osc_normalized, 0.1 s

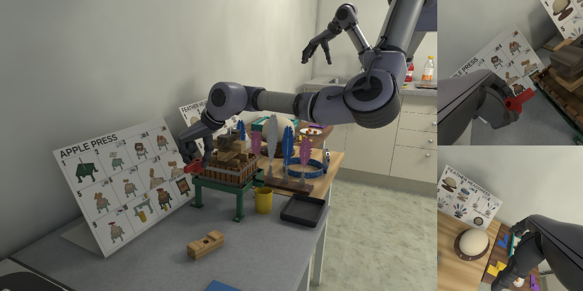R 458 -308 1209, 0 0 -100, 100 0 0, 96, tips 15 -12 123, 26 105 124, 5 106 125, -16 106 122, -40 102 103. L 461 484 978, 0 0 -100, -99 -12 1, 23, tips 14 -28 124, 22 -65 125, 5 -67 125, -12 -43 56, -28 -40 51. Base. Camera -114 1117 1314, 59 -74 -32, -79 -62 -1

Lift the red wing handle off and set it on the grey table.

[0.000, 0.000, 0.000, 0.000, 0.000, 0.000, -1.00, 0.000, 0.000, 0.000, 0.000, 0.000, 0.000, 0.000, 0.000, 0.000, 0.000, 0.000, 0.000, 0.000, 0.000, 0.000, -0.005, 0.056, -0.165, -0.001, -0.005, 0.005, 0.84, 0.000, 0.000, 0.000, 0.000, 0.000, 0.000, 0.000, 0.000, 0.000, 0.000, 0.000, 0.000, 0.000, 0.000, 0.000, 0.000, 0.000, 0.000]
